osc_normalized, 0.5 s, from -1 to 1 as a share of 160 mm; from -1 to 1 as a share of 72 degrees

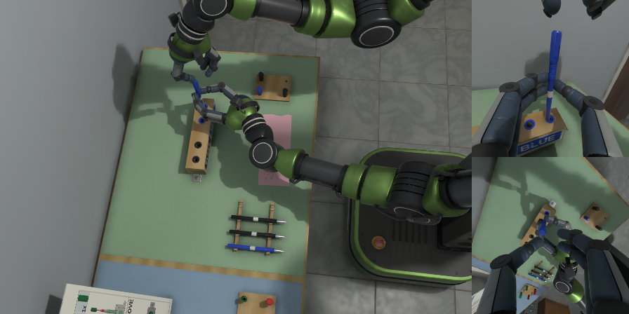R 713 -70 228, 0 0 -100, -76 -65 0, 22, tips 0 -21 146, 12 19 147, -12 18 146. L 724 -63 127, 94 -34 0, -34 -94 0, 4, tips 0 12 145, 12 -9 146, -12 -9 146. Base. Camera 481 443 1145, 12 -32 -94, -99 -12 -9

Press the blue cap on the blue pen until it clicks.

[0.000, 0.000, 0.000, 0.000, 0.000, 0.000, 0.64, 0.000, 0.000, 0.000, 0.000, 0.000, 0.000, 0.000, 0.000, 0.000, 0.002, -0.013, -0.075, -0.004, -0.007, 0.000, 1.00, 0.000, 0.000, 0.000, 0.000, 0.000, 0.000, 0.000, 0.000, 0.000, 0.000, 0.000, 0.000]
